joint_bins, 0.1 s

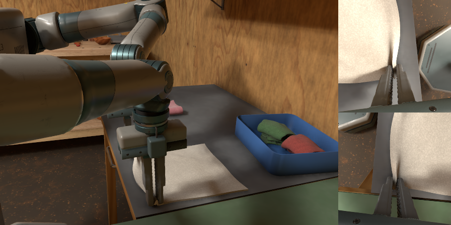R joints 100 54 -104 120 -90 80 -42, 528 -273 815, 5 2 -100, 95 31 5, 10. L joints 103 5 -105 111 95 -74 32, 465 -74 815, 5 2 -100, -95 -31 -5, 9. Torso joints 567. Base. Camera 544 -786 1203, 2 94 -35, 100 -1 3

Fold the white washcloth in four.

128 128 128 128 128 128 128 14 128 128 128 128 128 128 127 13 128 128 128 128
